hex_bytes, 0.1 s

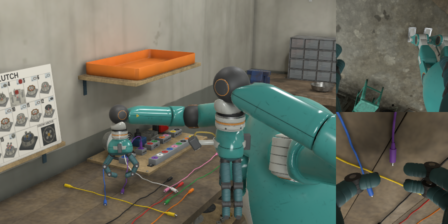R -171 691 1618, 3 99 -16, 100 -2 6, 27, tips 0 -23 129, 12 22 130, -12 21 130. L 124 427 910, 0 100 0, -1 0 100, 126, tips 0 75 145, 12 -74 147, -12 -74 147. Base. Camera 752, 0 26 96, 100 0 0

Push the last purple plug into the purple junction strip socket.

80B802808800800800C8A800800800800800800800800800800800800800800800000800800800800800800800800800800800800
